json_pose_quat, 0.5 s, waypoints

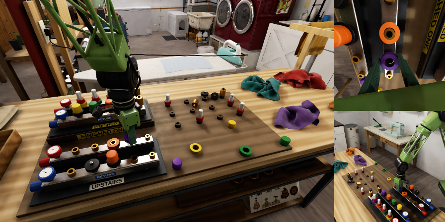R 638 127 936, 0 -1 -100, 65 76 -1, 40. Base. Camera 272 -137 1367, 76 27 -59, 33 -94 0
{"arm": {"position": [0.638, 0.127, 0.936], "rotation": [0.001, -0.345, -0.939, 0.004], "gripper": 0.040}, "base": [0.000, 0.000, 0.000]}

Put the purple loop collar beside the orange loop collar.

{"arm": {"position": [0.638, 0.127, 0.924], "rotation": [0.001, -0.345, -0.939, -0.002], "gripper": 0.051}}
